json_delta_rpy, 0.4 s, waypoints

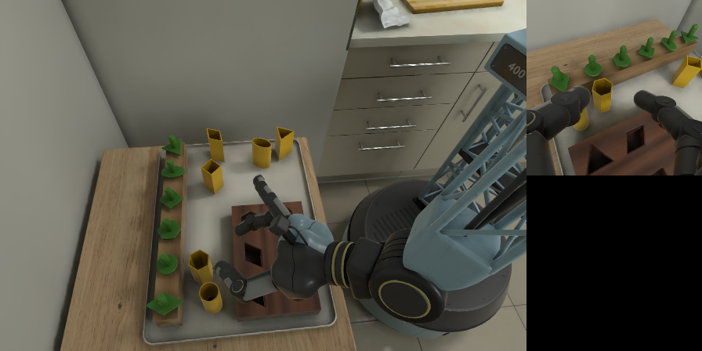R 780 16 173, 59 -63 -52, -72 -69 2, 49, tips 0 -39 175, 30 120 161, 0 33 177, -30 120 161. Camera 844 246 709, -25 -53 -81, -92 40 2

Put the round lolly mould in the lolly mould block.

{"arm": {"position": {"x": 56.0, "y": 29.1, "z": -33.4}, "rotation": {"roll": 6.5, "pitch": 6.8, "yaw": 14.8}, "grip": 0.36, "thumb": {"thumb_x": 0.0, "thumb_y": -1.2, "thumb_z": 0.3}, "index": {"index_x": 0.0, "index_y": 5.5, "index_z": -5.1}, "middle": {"middle_x": 0.0, "middle_y": 4.7, "middle_z": 0.6}, "ring": {"ring_x": 0.0, "ring_y": 6.2, "ring_z": -5.8}}}
